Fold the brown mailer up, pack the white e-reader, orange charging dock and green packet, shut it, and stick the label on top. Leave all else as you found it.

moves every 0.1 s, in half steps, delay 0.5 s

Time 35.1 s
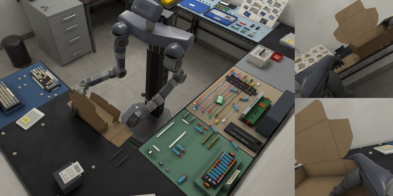C549 R394816488546545423431463438096t523485622i521606624m504605625r488606622l472604602e451805586 L483824473449579467553559561084t515502625i521404625m504404625r488403622l473407608e576793561

R511526491t490499499 L478548498487494517500
R512528495 L475540488491496511500
R512530495t490501500 L473524480496498506500
R512532495t490501500i500503498 L474508476
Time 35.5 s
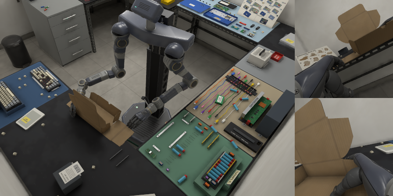C549 R394816487548546425432466435096t521485621i521606624m504605625r488606622l472604602e448805585 L483830474443572460543568560084t515502625i521404625m504404625r488403622l473407608e590791542

R512532495 L483502483
Rt488501499 L494498494
L500480496504500500500
L500460498508502501500
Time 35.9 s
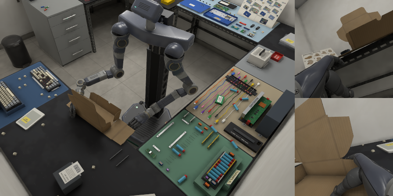C549 R393817487551547428433468433096t522484621i521606624m504605625r488606622l472604602e447805585 L478839472437561452532577555084t515502625i521404625m504404625r488403622l473407608e583796534

Rt487501500 L494450502518504499500
Ri499504498 L487452507526506500500
L487462509522508500500
Rt486500499 L490476505514506499500
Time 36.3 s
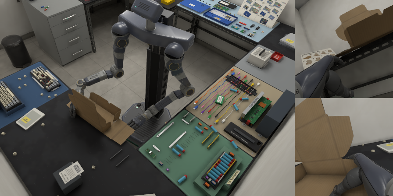C549 R393817487551547428434468432096t523484621i521606624m504605625r488606622l472604602e447805585 L475839470437561452532577555084t515502625i521404625m504404625r488403622l473407608e582797535

L492486503512504501500
Rt486501499 L492486501512502501500
Ri500502498 L494488502510504499500
Rt485501499 L492486501510504499500
